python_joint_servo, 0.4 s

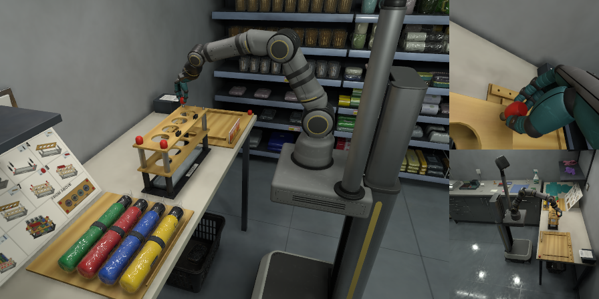R joints -1 23 -10 84 -15 40 32, 595 -92 1083, 0 1 -100, 86 -51 0, 17, tips 13 24 104, 18 54 105, 3 53 105. Torso joints 579. Base. Camera 75 965 1524, 27 -82 -51, -95 -30 -2
arm.servo_j([-0.019, 0.403, -0.177, 1.465, -0.258, 0.695, 0.564])
arm.gripper.move(0.017)
arm.move_thumb(0.013, 0.024, 0.104)
arm.move_index(0.018, 0.054, 0.105)
arm.move_middle(0.003, 0.053, 0.105)
torso.move(0.579)
base.move(0.000, 0.000, 0.000)

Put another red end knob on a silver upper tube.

arm.servo_j([-0.017, 0.407, -0.176, 1.497, -0.252, 0.657, 0.572])
arm.gripper.move(0.002)
arm.move_thumb(0.015, 0.035, 0.101)
arm.move_index(0.018, 0.047, 0.103)
arm.move_middle(0.003, 0.050, 0.104)
